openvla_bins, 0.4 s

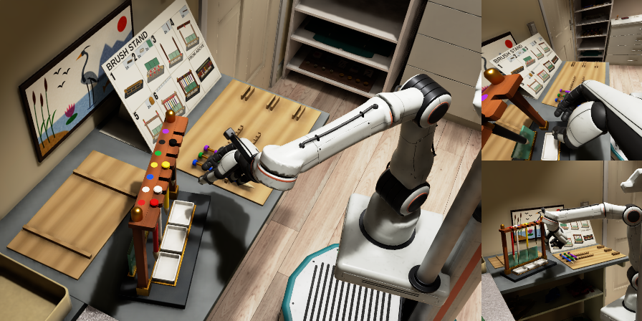R -80 33 1467, -73 40 55, 32 -51 80, 21, tips 21 45 177, 34 87 178, 9 87 178, -14 57 94, -30 55 84. Base. Camera 2159, 7 -68 -73

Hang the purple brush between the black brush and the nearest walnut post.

143 98 182 97 158 90 39 128 128 128 128 128 128 128 128 128 128 128 128 128 128 128 128 128 128
